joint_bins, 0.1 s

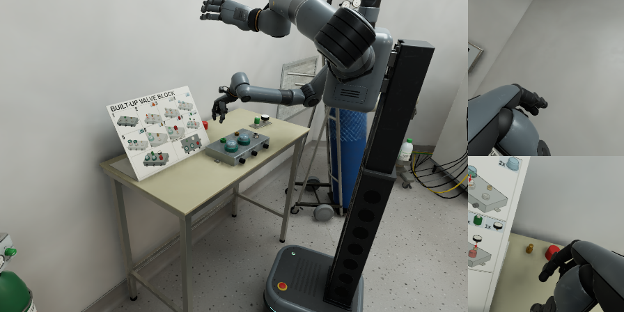R joints 26 15 -40 91 -3 -86 85, 608 -79 967, 5 20 -98, 81 -59 -7, 19, tips 17 21 123, 26 69 124, 6 44 75, -13 40 66. L joints -31 103 63 142 -142 50 -32, 494 166 1439, 74 -64 -21, -67 -67 -33, 96, tips 17 13 122, 29 -106 123, 6 -107 125, -18 -107 121. Torso joints 801. Base. Camera 30 1163 1493, 32 -82 -47, -92 -39 5

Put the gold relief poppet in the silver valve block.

134 130 133 112 137 148 120 52 128 128 128 128 128 128 128 128 127 128 128 128 128 128 128 128 128 128 128 255 128 128 128 128 128 128 128 128 128 128 128 128 128 128 128 128
